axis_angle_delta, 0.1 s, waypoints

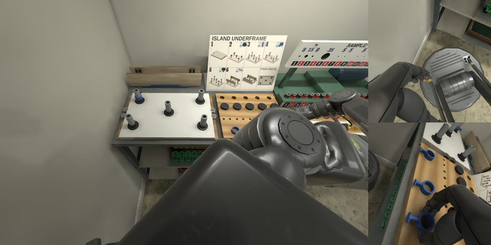R -44 -637 871, 0 0 -100, 89 46 0, 32, tips 15 19 124, 24 66 126, 7 66 126, -10 40 66, -22 39 59. L 101 145 789, -61 -35 -71, -75 -2 66, 96, tips 15 12 123, 21 -106 124, 4 -106 125, -13 -107 122, -28 -104 102. Base. Head -46 54. Camera 43 -55 1417, 40 -42 -81, -72 -69 1

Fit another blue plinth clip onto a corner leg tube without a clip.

right position: 3.7 3.2 3.5; rotation: -0.06 0.42 -0.91 0.6; gripper: 1.5; thumb: 0.1 1.7 -0.3; index: -0.1 -0.8 -0.3; middle: -0.1 -0.4 -0.3; ring: 0.0 0.0 -0.5; little: 0.1 0.1 -0.3
left position: 0.0 0.0 0.0; rotation: -0.64 -0.72 -0.28 0.5
base: 0.0 0.0 0.0
head: 0.1 -0.1
